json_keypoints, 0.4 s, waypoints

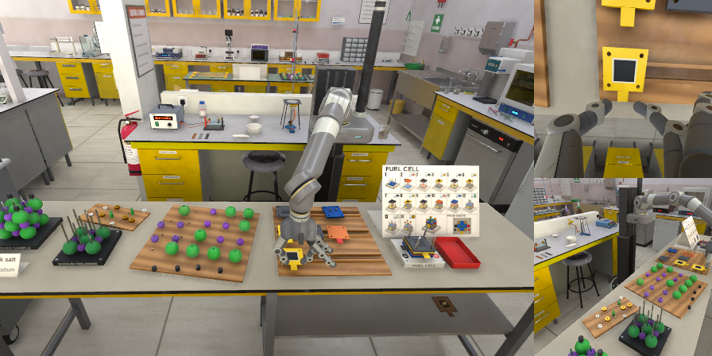R 773 -255 65, 0 0 -100, -3 100 0, 35, tips 0 -31 176, 30 122 160, 0 28 178, -30 119 162. Base. Camera 1484 -381 775, -87 3 -49, 1 100 3
{"arm": {"points": [772.7, -255.6, 185.2, 773.5, -283.0, 65.1, 772.0, -227.7, 65.3], "thumb": [0.0, -30.6, 176.1], "index": [30.3, 121.7, 159.7], "middle": [0.0, 27.9, 178.0], "ring": [-30.3, 118.8, 162.1]}, "base": [0.0, 0.0, 0.000]}

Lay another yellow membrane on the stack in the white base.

{"arm": {"points": [771.2, -254.5, 155.3, 772.1, -281.8, 35.2, 770.6, -226.6, 35.3], "thumb": [0.0, -30.5, 176.2], "index": [30.3, 125.7, 155.7], "middle": [0.0, 28.5, 178.7], "ring": [-30.3, 124.3, 156.5]}}
